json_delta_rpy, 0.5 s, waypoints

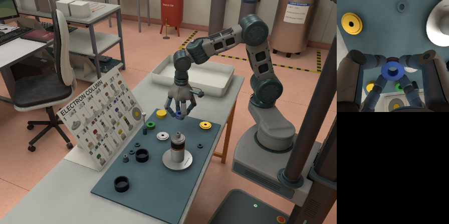R 460 110 137, 0 0 -100, 65 76 0, 38, tips 0 -29 157, 29 0 157, 0 28 157, -28 0 157. Camera -106 949 890, 48 -64 -59, -80 -60 0

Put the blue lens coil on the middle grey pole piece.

{"arm": {"position": {"x": -79.2, "y": 123.5, "z": 76.4}, "rotation": {"roll": 0.1, "pitch": 0.3, "yaw": 0.1}, "grip": 0.15, "thumb": {"thumb_x": 0.0, "thumb_y": 10.1, "thumb_z": -3.8}, "index": {"index_x": -17.1, "index_y": 0.0, "index_z": -6.9}, "middle": {"middle_x": 0.0, "middle_y": -16.4, "middle_z": -6.8}, "ring": {"ring_x": 17.5, "ring_y": 0.0, "ring_z": -7.7}}}
